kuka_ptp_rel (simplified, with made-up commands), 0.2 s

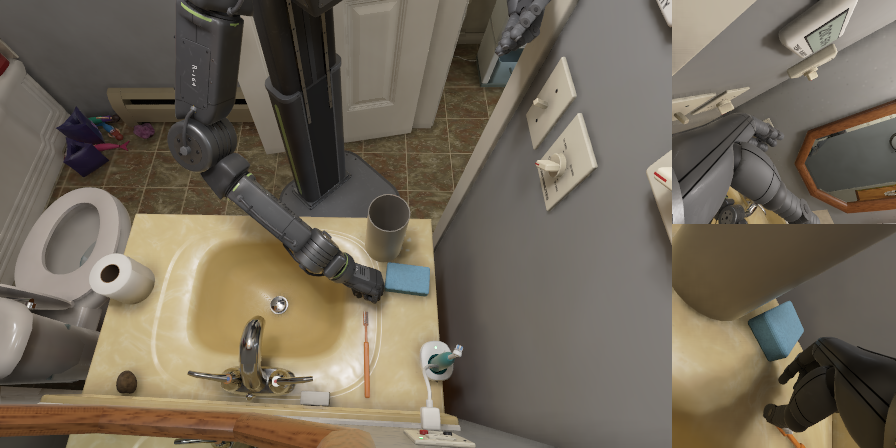R joints 0 35 -22 78 57 -26 -59, 463 -303 809, 28 -20 -94, 67 74 4, 16, tips 13 19 104, 13 59 105, 5 37 62, -8 34 56, -18 33 50. L joints 42 23 -37 136 50 -58 125, 403 -73 1366, -16 -98 10, -91 18 37, 81, tips 13 10 103, 18 -89 104, 3 -89 105, -11 -90 102, -24 -88 86. Torso joints 905. Camera 587 -459 1641, -34 24 -91, 67 74 -5

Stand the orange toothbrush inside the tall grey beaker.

R: PTP_REL {A1 3.55, A2 0.81, A3 -1.49, A4 -4.67, A5 6.64, A6 0.16, A7 -5.64}
R: GRIP(16.0)
L: PTP_REL {A1 0.00, A2 0.01, A3 0.00, A4 -0.09, A5 0.05, A6 0.05, A7 -0.06}
